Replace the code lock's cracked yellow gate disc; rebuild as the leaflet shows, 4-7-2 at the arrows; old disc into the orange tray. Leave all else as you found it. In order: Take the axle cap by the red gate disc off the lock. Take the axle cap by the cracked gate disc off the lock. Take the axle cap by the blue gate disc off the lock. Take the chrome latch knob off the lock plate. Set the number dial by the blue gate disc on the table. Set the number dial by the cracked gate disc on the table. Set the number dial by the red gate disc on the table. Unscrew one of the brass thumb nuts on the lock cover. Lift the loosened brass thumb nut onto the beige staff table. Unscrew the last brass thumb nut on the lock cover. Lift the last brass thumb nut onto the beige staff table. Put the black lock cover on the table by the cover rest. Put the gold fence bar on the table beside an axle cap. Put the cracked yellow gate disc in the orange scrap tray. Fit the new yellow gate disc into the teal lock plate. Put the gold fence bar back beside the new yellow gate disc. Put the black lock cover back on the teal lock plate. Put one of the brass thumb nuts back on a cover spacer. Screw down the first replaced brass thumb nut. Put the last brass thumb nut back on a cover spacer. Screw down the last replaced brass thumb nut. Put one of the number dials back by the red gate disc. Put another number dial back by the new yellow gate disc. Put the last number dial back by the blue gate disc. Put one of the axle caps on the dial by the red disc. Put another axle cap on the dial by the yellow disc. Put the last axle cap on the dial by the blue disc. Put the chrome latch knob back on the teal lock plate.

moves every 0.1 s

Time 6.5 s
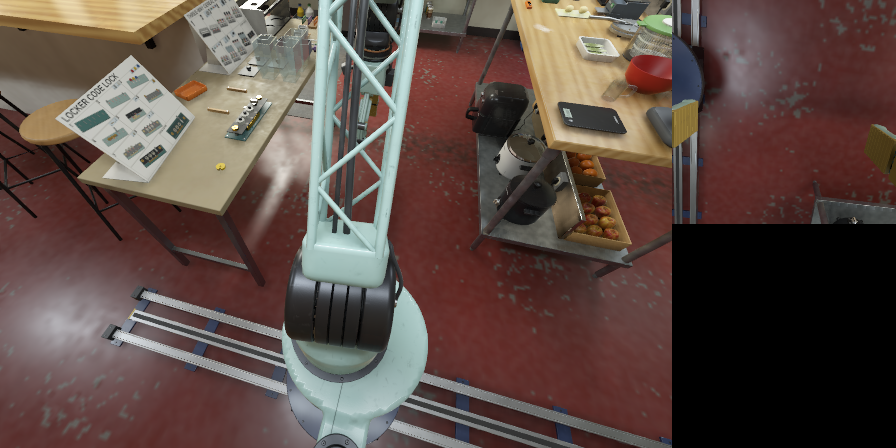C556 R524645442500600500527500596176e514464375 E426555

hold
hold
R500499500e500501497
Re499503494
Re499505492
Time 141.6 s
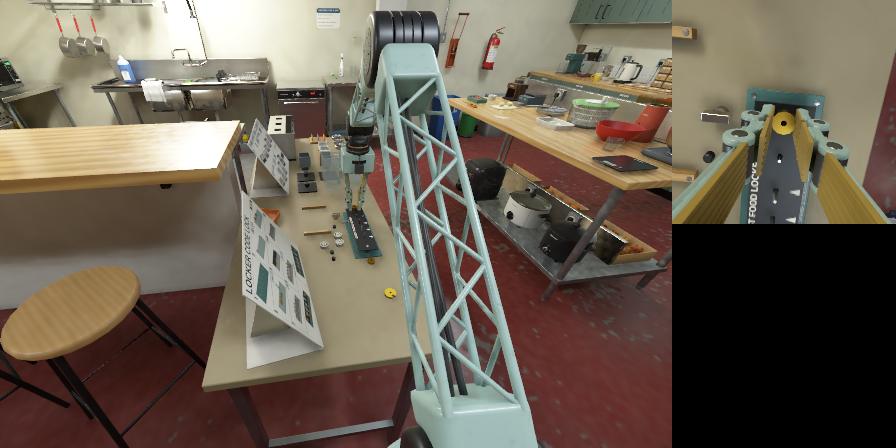C536 R520657498499600500598501518024e527512396 E469536

R501500500500461500500
R501500500500461500500
R500500500500460500500
R500500500500461500500
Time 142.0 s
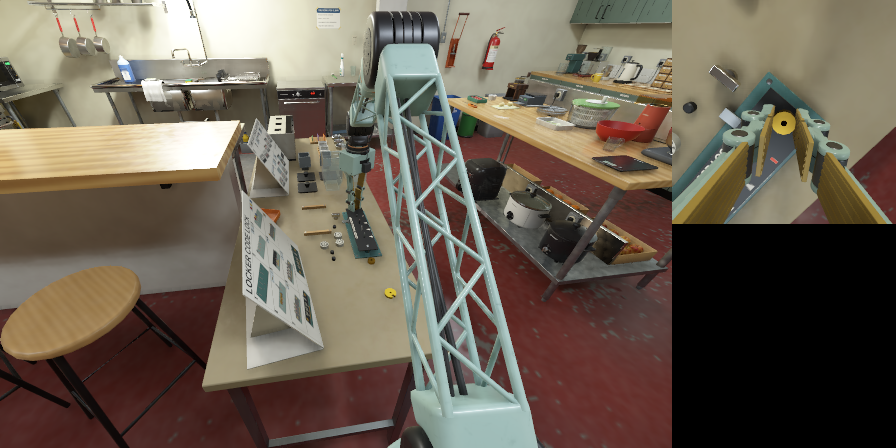C536 R520657498499600500570501571024e528512397 E469536

R500500500500461500500
R501500500500461500500
R501500500500461500500
R501500500501461500500
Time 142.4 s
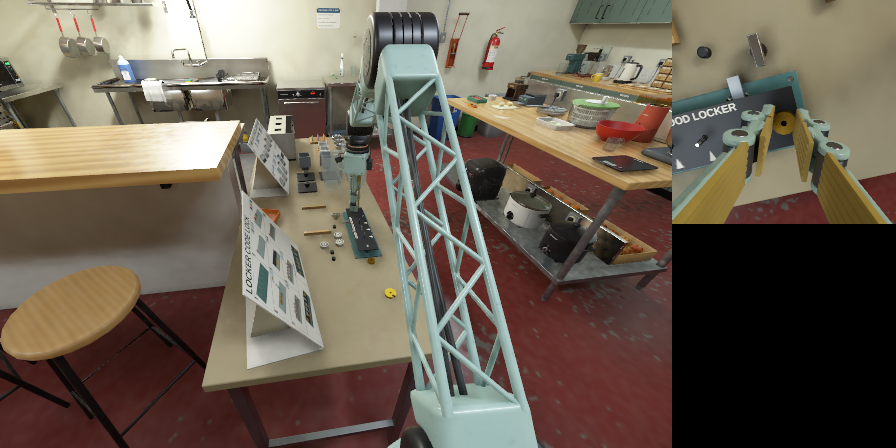C536 R520657498500600499517501598024e527512397 E469536

R500501500501461500500
R500501500500461500500
R501501500500461500500
R501501500500461500500
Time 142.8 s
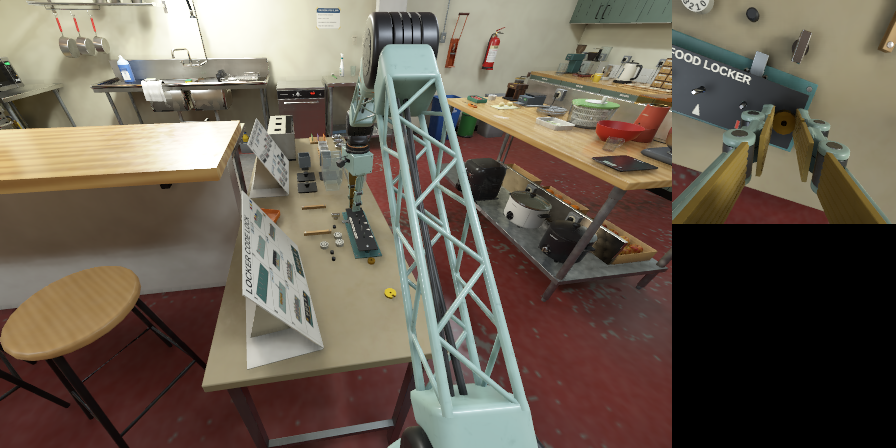C536 R520657498500600500458500591024e527512397 E469536

R501501500500461500500
R501501500500461500500
R500500500500466500500
R500498500500481500500
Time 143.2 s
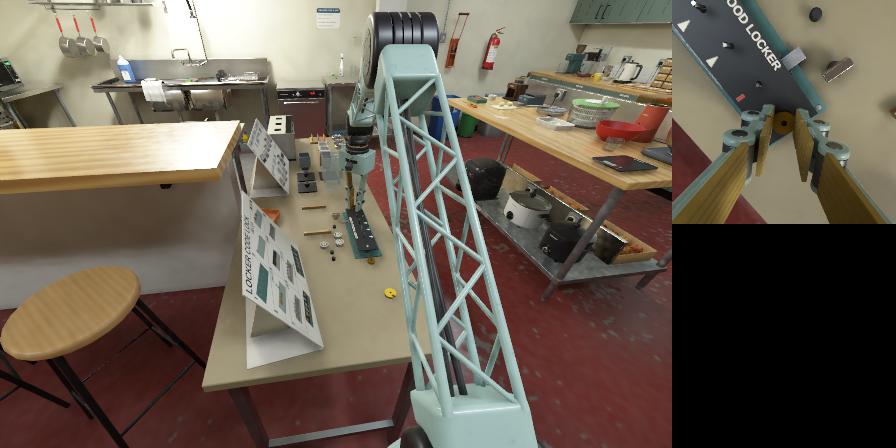C536 R520657498500600499415500553024e527512397 E469536

R500497500
R501497500
hold
R500499500
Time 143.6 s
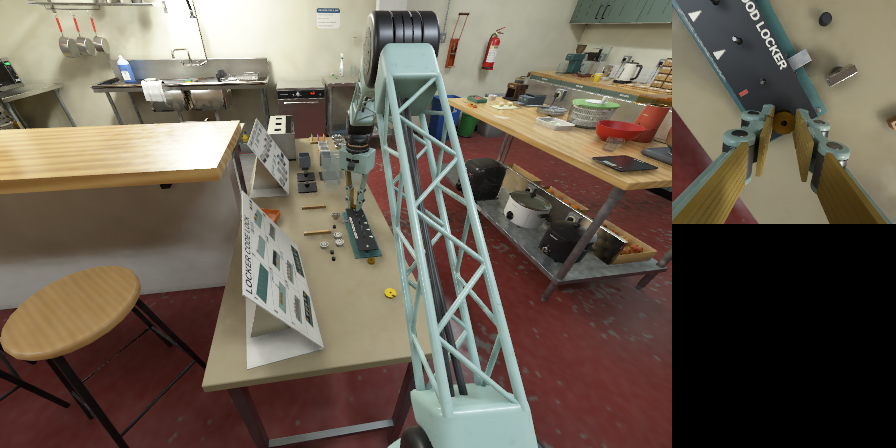C536 R520656498500600499413500549024e528512396 E469536

hold
R500499500500504499500
R500497500500519500500
R500494500500532500500
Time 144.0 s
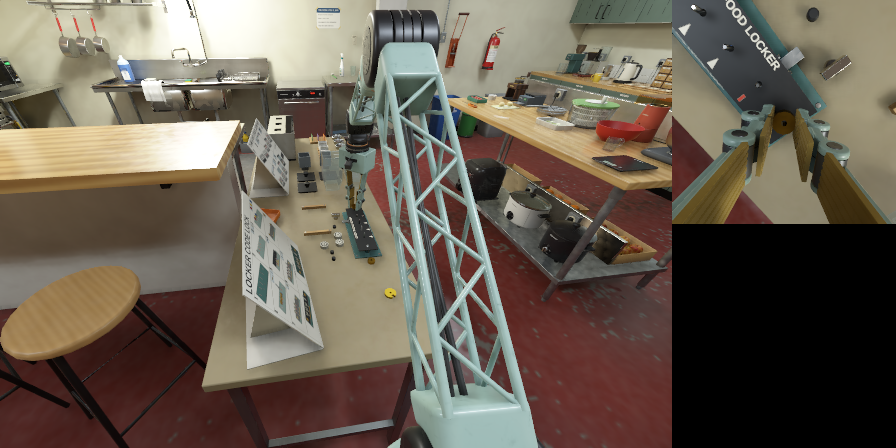C536 R520656497500600499420500560024e527512396 E469536

R500492500500537500500
R500492501500537500500
R500492504500537500500
R499492508500537500500
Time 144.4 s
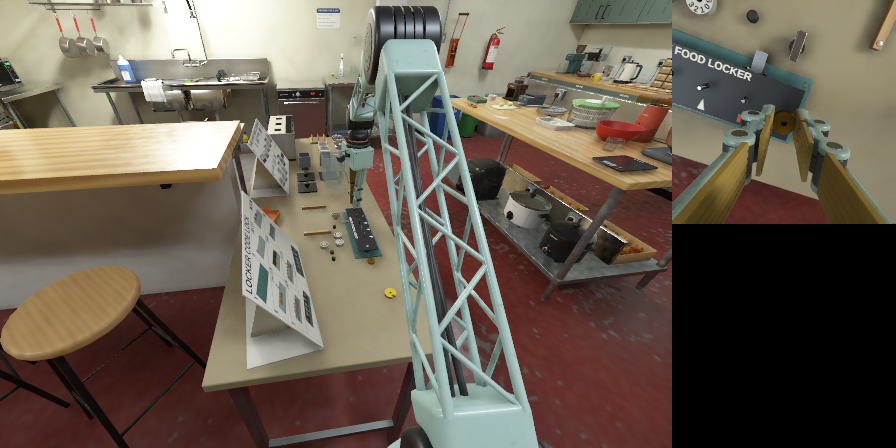C536 R520651499500600500472500596024e528510395 E469536

R498495512500537500500
R498498516500537500500
R498502519500537500500
R498506519500537500500
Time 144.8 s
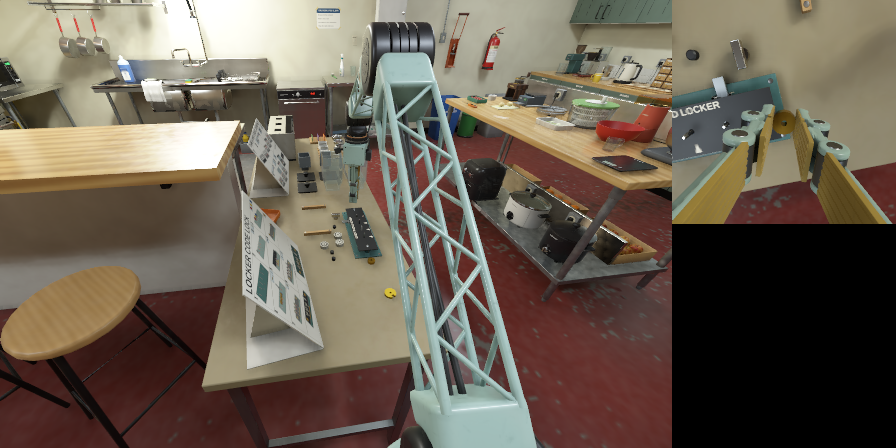C536 R519651506500600499529501596024e527516399 E469536

R498512516501537500500
R499515512501537500500
R499517508501537500500
R500517504501538500500
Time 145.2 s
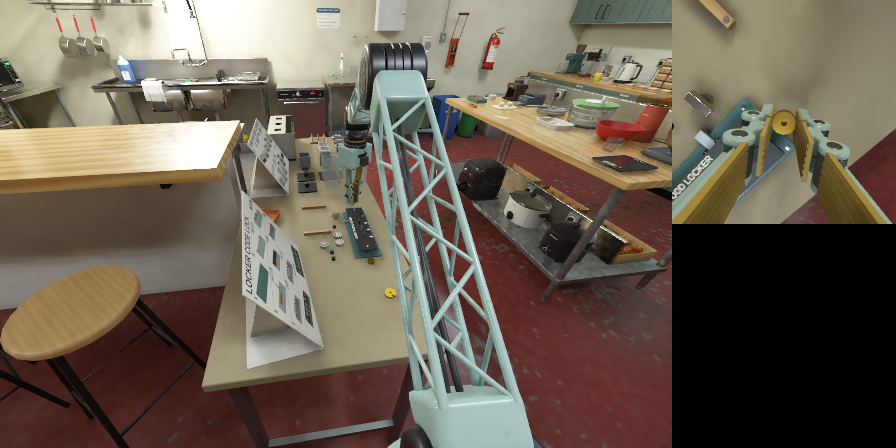C536 R518658511500600499577501564024e527524404 E469536

R500515502501538499500
R500512501501535500500
R499512501501529500500
R500512500500521500500
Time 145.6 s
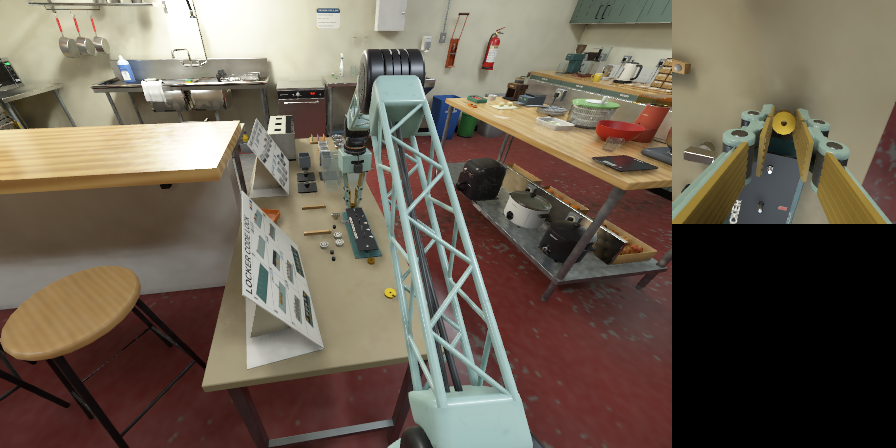C536 R518663511500600500598500520024e527526405 E469536

R500509500500510500500
R500506500500503500500
hold
hold
R500501500500500500515
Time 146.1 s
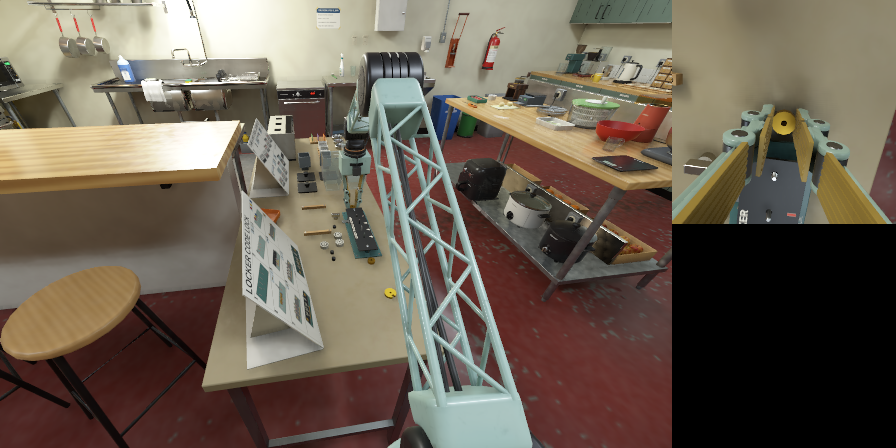C536 R518665511500600500599500514024e526527406 E469536

hold
hold
hold
hold
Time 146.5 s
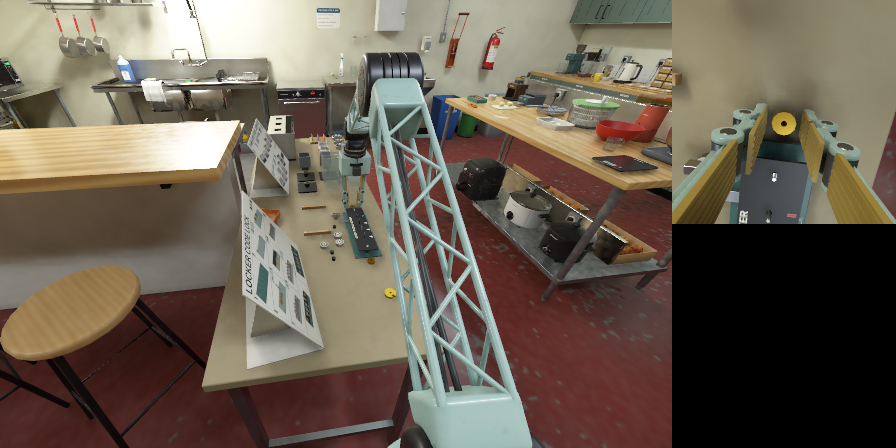C536 R518666511500600500599500514040e526528406 E469536

hold
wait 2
R500490500
R500479498500500500540
R502473488500500500540
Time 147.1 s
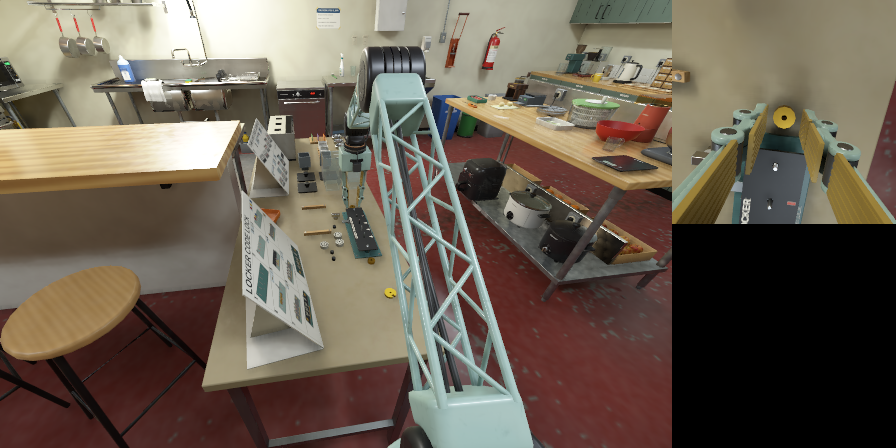C536 R518660510500600500599500514043e527525405 E469536

R503476475500500500540
R505483461500500500536
R507492450
R508498446
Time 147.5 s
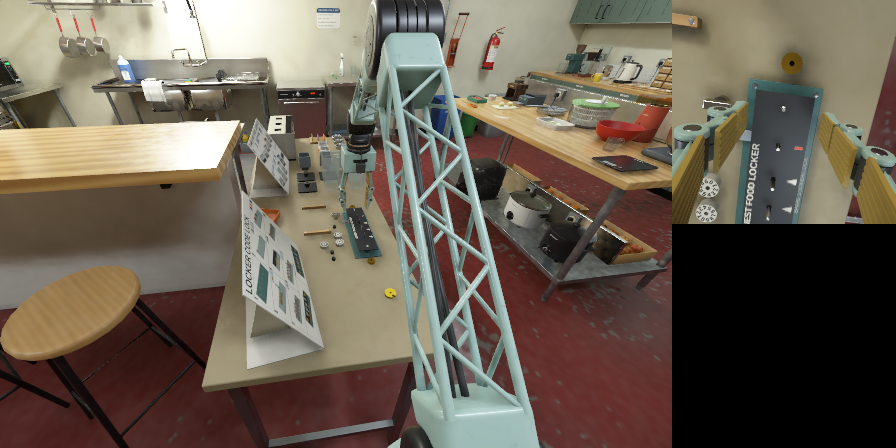C536 R521654492500600502599500514084e528508393 E469536

R507499446
R506500449
R506502455
R505505467
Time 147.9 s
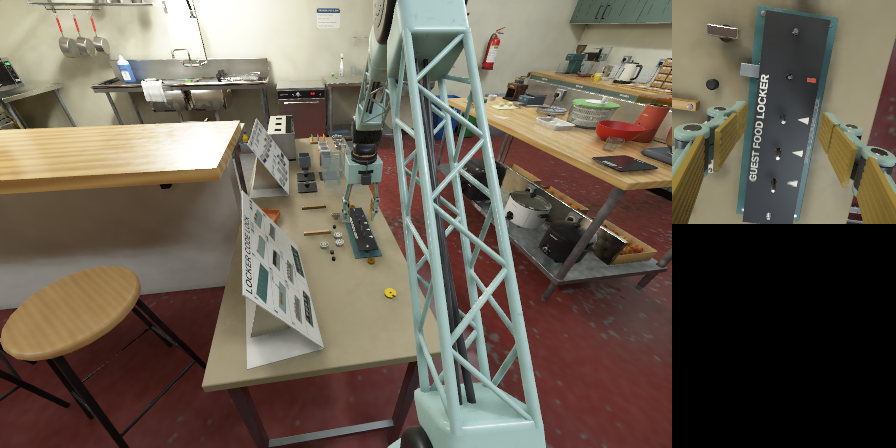C536 R524655471500600502599500514084e529493381 E469536

R503507479
R501506490
hold
hold
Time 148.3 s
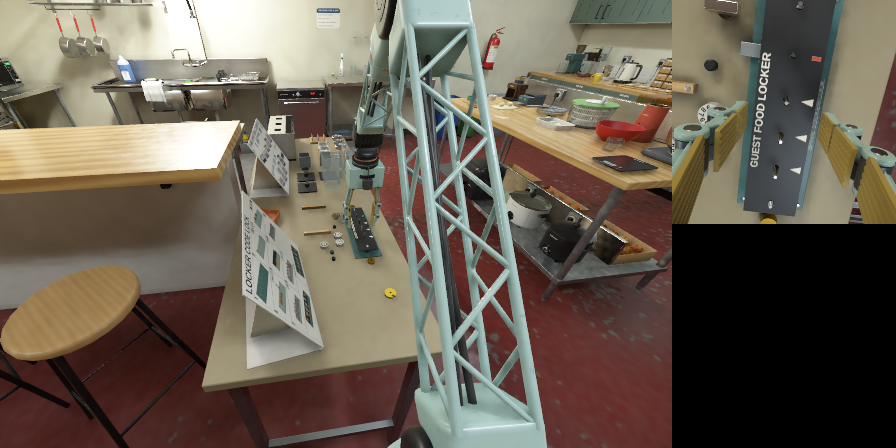C536 R524656467500600501599500514084e530492380 E469536

hold
R499505501
R499511501
R500511501
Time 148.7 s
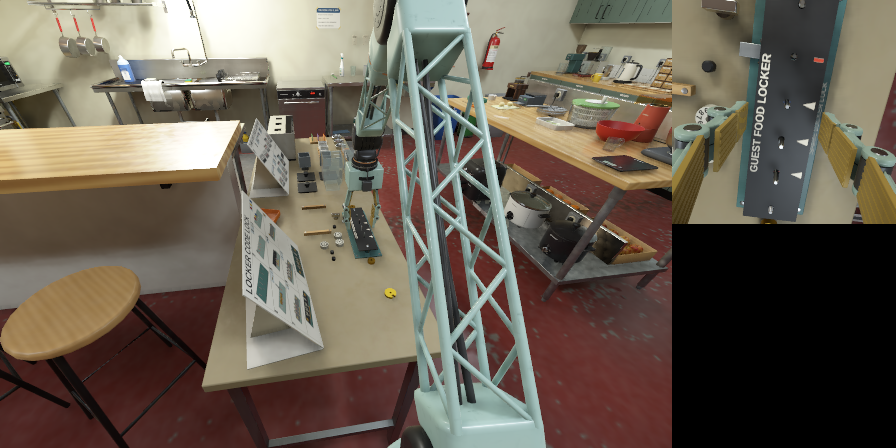C536 R524659467500600500599500514084e530493381 E469536

R500506500
hold
hold
R500500500500500500460
R500500500500500500460
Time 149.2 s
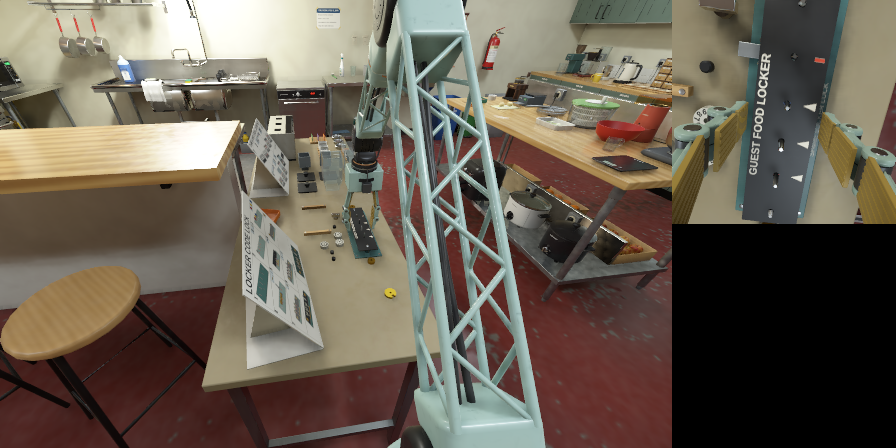C536 R524660467500600500599500514084e529494382 E469536

R500500500500500500460
R500500500500500500460
R500500500500500500490
R500500500500500500490
R500500500500500500490
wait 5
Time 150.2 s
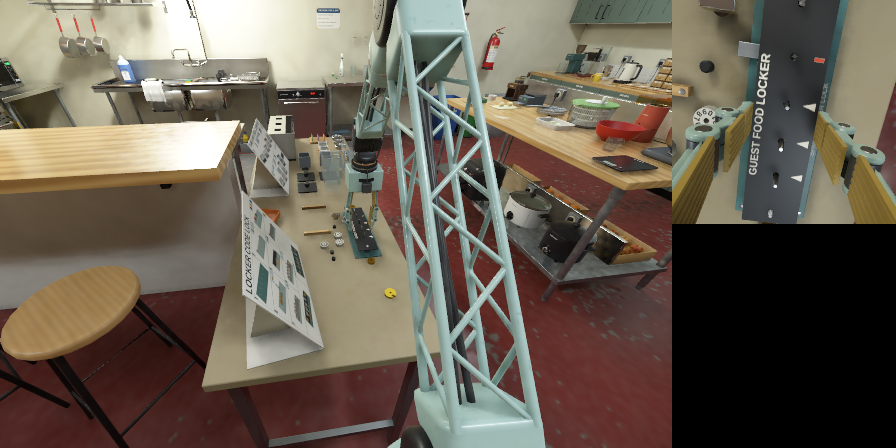C536 R524660467500600500599500514071e529494382 E469536

R500491500
R500481500
R500471500
R497470502
